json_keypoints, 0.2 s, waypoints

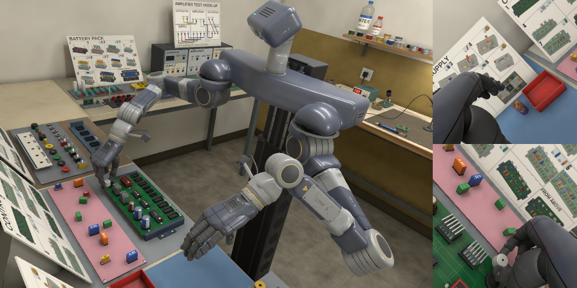R 456 -261 57, 1 1 -100, 96 29 1, 5, tips 15 33 124, 16 63 125, 6 43 66, -9 40 59, -21 40 53. L 440 235 192, 19 -4 -98, -96 20 -20, 96, tips 15 12 123, 21 -106 124, 4 -106 125, -13 -107 122, -28 -104 102. Base. Camera 832 599 741, -62 -62 -48, -75 64 14
{"right": {"points": [454.4, -261.6, 176.7, 443.5, -264.4, 56.5, 467.5, -257.1, 56.8], "thumb": [14.9, 33.1, 123.9], "index": [15.6, 63.1, 125.1], "middle": [6.5, 43.4, 66.4], "ring": [-9.4, 39.9, 58.7], "little": [-21.1, 39.9, 53.1]}, "left": {"points": [416.8, 239.5, 309.4, 384.1, 246.1, 180.3, 495.5, 223.2, 203.0], "thumb": [15.1, 12.0, 123.1], "index": [21.1, -105.7, 124.2], "middle": [4.0, -106.2, 125.3], "ring": [-12.5, -106.9, 121.5], "little": [-28.1, -104.4, 102.2]}, "base": [0.0, 0.0, 0.000]}

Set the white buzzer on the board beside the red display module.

{"right": {"points": [439.9, -275.5, 170.9, 429.9, -277.9, 50.9, 449.2, -272.7, 50.9], "thumb": [16.1, 43.9, 120.7], "index": [17.3, 53.1, 122.4], "middle": [6.4, 43.4, 65.3], "ring": [-9.5, 40.5, 57.5], "little": [-20.8, 39.9, 53.0]}, "left": {"points": [417.0, 239.7, 309.2, 384.3, 246.4, 180.2, 495.7, 223.5, 202.8]}, "base": [0.0, -0.1, 0.000]}
